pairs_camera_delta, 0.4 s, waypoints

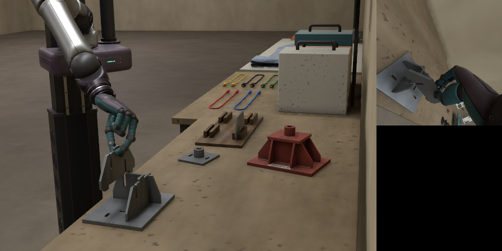R -166 58 1261, -11 95 -29, 95 1 -31, 1, tips 15 37 124, 24 53 126, 6 52 126, -10 43 56, -22 42 51. Base. Camera 521, -2 -97 -26

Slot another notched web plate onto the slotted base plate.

position x=+0 y=+10 z=+3 rotation rx=-0.2 ry=+0.1 rz=-0.4 grip=-1 thumb thumb_x=+0 thumb_y=+18 thumb_z=-7 index index_x=-2 index_y=-9 index_z=-3 middle middle_x=-1 middle_y=-10 middle_z=-6 ring ring_x=+0 ring_y=-1 ring_z=+0 little little_x=+1 little_y=+0 little_z=+0 | base forward=+0 left=+0 turn_left=+0.0
